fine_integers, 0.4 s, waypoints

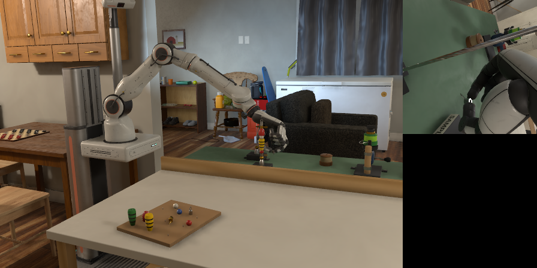R 824 122 66, 20 -41 -89, 90 44 -1, 0, tips 24 51 154, 26 81 156, 9 62 97, -14 58 86, -30 57 78. Base. Camera 1397 -1550 535, -48 85 -21, 88 48 -3
82371,12175,6597,14319,23104,-3538,0,2426,5122,15413,2574,8103,15633,907,6246,9679,-1366,5810,8585,-3040,5713,7773,0,0,0

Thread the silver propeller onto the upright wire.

82797,13087,14372,14790,22855,-3651,0,2445,5316,15330,2595,7896,15591,900,6261,9688,-1379,5786,8594,-2993,5711,7770,-2,-11,1
